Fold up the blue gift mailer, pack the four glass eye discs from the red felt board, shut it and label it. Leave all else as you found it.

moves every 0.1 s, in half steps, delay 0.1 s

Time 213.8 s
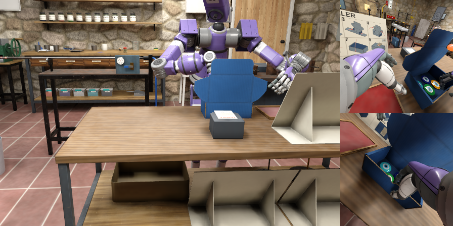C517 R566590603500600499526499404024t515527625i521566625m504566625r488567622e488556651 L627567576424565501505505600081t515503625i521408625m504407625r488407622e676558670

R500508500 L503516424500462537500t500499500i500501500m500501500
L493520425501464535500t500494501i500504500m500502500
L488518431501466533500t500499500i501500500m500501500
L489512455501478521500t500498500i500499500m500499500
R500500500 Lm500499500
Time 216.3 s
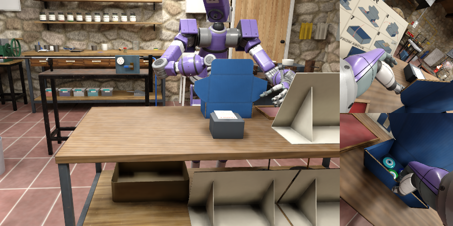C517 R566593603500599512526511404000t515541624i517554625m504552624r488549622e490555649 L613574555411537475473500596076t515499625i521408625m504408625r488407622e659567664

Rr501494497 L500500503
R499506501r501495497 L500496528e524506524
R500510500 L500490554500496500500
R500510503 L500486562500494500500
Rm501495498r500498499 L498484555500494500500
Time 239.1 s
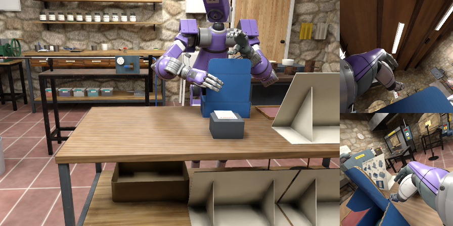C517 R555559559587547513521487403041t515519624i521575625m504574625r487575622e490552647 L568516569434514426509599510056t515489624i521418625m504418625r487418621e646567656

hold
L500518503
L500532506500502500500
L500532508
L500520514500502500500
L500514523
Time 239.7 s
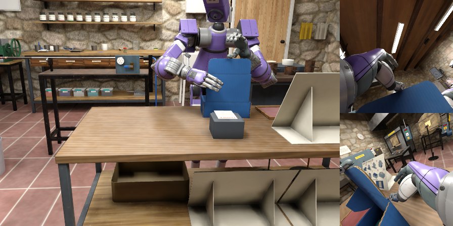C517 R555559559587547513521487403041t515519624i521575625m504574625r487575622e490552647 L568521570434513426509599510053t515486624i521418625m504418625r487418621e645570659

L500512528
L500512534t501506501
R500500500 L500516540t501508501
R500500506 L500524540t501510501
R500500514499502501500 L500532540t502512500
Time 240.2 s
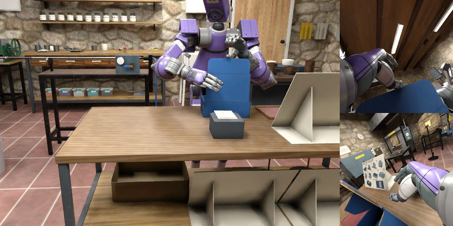C517 R555559559587547513521487403041t515519624i521575625m504574625r487575622e489552647 L568523579433514427509599510049t514481624i521418625m504418625r487418621e648574666

R498502516 L498544535501500499500t502514500
R498502516499502499500 L497554528503500497500t501518500
R499502513499502499500 L497562520507500496500t501523500
R499502513 L496566513509500494500t501527500
R501500516497500500500 L504556513510500493500t500521499
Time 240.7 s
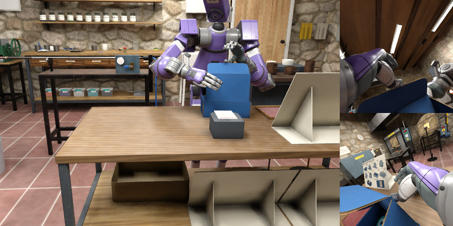C517 R555559563587547511519486403038t515521624i521575625m504574625r487575622e485554651 L569533589434517427512598513054t517487624i521418625m504418625r487418621e650580676

R501498516494500500500t500497500 L510548513509500492500t498513499
R501498510496500501500 L508530509506500494500t497507499
R500500503t500499500 Lt496504499
Lt495502499
Lt495501499
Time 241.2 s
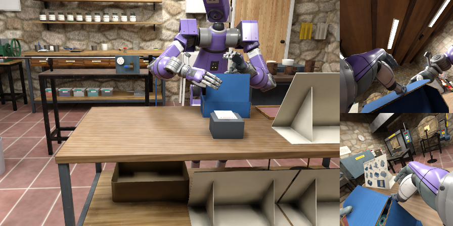C517 R555559566587548509519483403041t515519624i521575625m504574625r487575622e483554654 L570542591434524428516597518064t517496624i521418625m504418625r487418621e653580679

L501504499t496500500
Lt497499500
Lt497499500
Rt501500500 Lt497499500
hold
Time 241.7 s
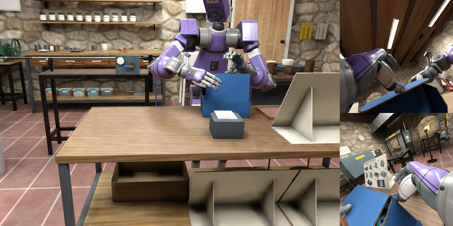C517 R555559566587548509519484403040t515520624i521575625m504574625r487575622e484554653 L570542591435524428516597518058t515491624i521418625m504418625r487418621e653580679

Lt498500500
Rt501499500
Lt499501500
Rt501498500
R501500507497502500500t501497501 L500506503501500499500
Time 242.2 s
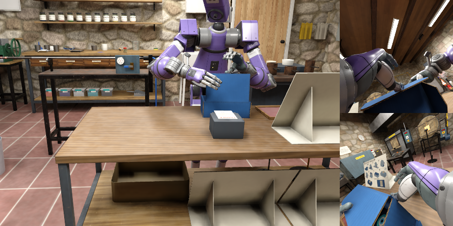C517 R555559566587548509520484403039t515521624i521575625m504574625r487575622e484554653 L570542591435524428516597518056t514488624i521418625m504418625r487418621e653580679

R503500520493502501500 L499514510504500496500
R503502528490500501500 L497522517507500493500t500502500
R503502528489500503500 L497530517509500492500
R501504527489502503500 L497536514509500492500
R501506527490502501500 L497536511509500492500t500504501
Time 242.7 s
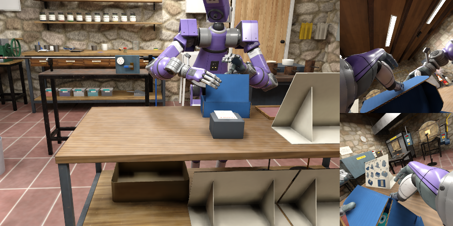C517 R555559571586550505519476405039t515521625i521575625m504574625r487575622e479556659 L570547594436532430521595524053t515486624i521418625m504418625r487418621e657579682

R501508527490500501500t501496500 L496534513509502492500
R503510525490500501500 L497534511507502493500
R501510524491500503500t501495500 L497534508507500493500t499504500
R501512524491500503500 L496534507507500493500t498504500
R501512524490500504500e486502523 L496532507509500492500
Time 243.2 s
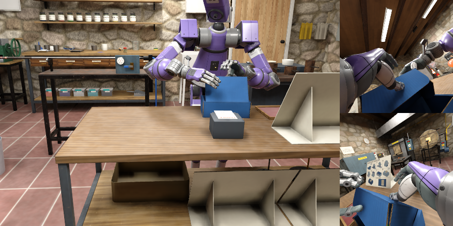C517 R555561577585552500519469407040t515520625i521575625m504574625r487575622e477558664 L569555598438540432527592530055t516488625i521418625m504418625r487418621e660578684

R501514521491500503500e487502521 L497532506509500494500
R501514518491500503500e490504518 L496530504507500493500
R501516516491500503500 L497532503507500493500
R501516516491500503500 L497530503507500493500t497501499
R501516516491500503500t499498499 L497530506506500494500e508494500
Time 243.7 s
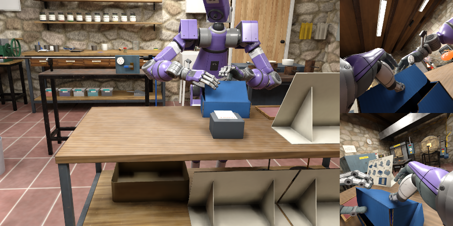C517 R556565582584555495520461410041t516519625i521575625m504574625r487575622e474560670 L569564600441550436533587537058t516491625i521418625m504418625r487418621e663577684

R503518514491498503500 L499530507506500494500t497500499e507496501
R503518511491496503500t498497500 L499530507506500494500t497499500e506498503
R501516510493494501500 L504520516506500494500e511496509
R501514507496496501500 L515502533504500496500t496498500
R501514507496496501500 L537480534506500494500t499498500
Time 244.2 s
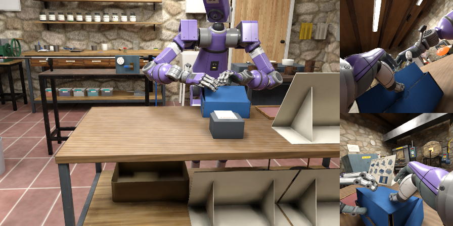C517 R556569585583556493523456413041t516519624i521575625m504574625r487575622e474562673 L569571603444556439537583542058t514490624i521418625m504418625r487418621e665576685

R503516509494496503500t497497500 L559462517510498490500t502499500
R503520509493494504500 L576456498514498489500
R503522509491494503500 L585456486514498489500
R501520507491494503500t497497501 L589466482514498489500
R503520506493494504500 L592480479516498487500
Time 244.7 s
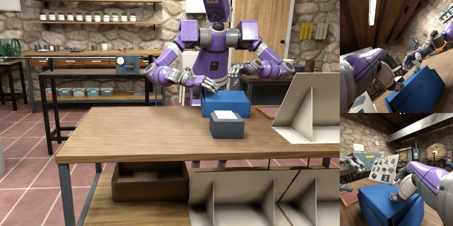C517 R556573587582557494528451417040t516520624i521575625m504574625r487575622e476566675 L585563606450566444543575550056t515489624i521418625m504418625r487418621e683559685

R501518504494496503500t497496501 L593492475517498486500
R500516503496498501500 L594496469516496485500
R500512500 L591498467516496485500
Rt499497500 L591498461517496486500
R491484503 L587498459516496487500
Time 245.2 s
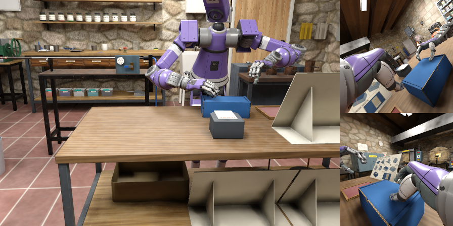C517 R557577588581559493531448421041t514519625i521575625m504574625r487575622e479568677 L610560600461579453550561561056t515489624i521418625m504418625r487418621e697532686

R476452507 L582498458514496489500
R469434508t500499500 L577498458514498489500
R480458506t501502499 L578498454516498487500
R494488503 L570500457513498490500e494484480
R500498500t501502500 L541500473e496492487
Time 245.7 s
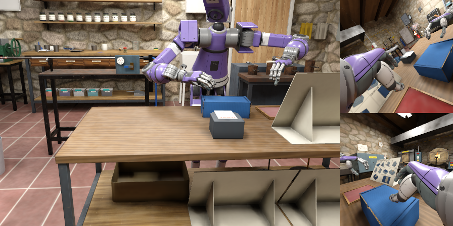C517 R552568590581559493531448421043t514517625i521575625m504574625r487575622e473563677 L633560589472589464554546570056t515489624i521418625m504418625r487418621e699519685

L511498492503500497500
R500500500
hold
hold
Lt500503501i500495501m500498500r500502500
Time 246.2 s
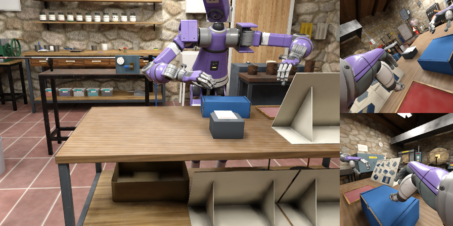C517 R552567590581559494531448421041t515519624i521575625m504574625r487575622e473563677 L638561585474591467555542572056t515489624i521418625m504418625r487418621e698518683

Lt500511501i501490501m501491501r500520493
Lt500519500i502482500m502482501r501537474
Lt500519498i502483499m502480500r502536456
Li501490499m502485499r501521457
Li501494499r501506472
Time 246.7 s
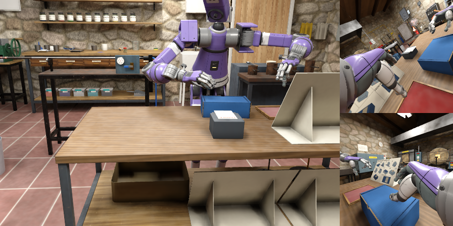C517 R552567590581559493531448421041t515519624i521575625m504574625r487575622e473563677 L638560585474591467555542572096t515510624i523397625m506396626r489460579e698518683

hold
Lr500499495
hold
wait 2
R470494501496502513500t500504500i500498500m500497500r500496500 L477506489497494500500t500492502i500504501m500503500
R442488504491506525500t500509500i500492500m500491500r500491500e450450515 L451510478494488503500t500487502i500509501m500509500
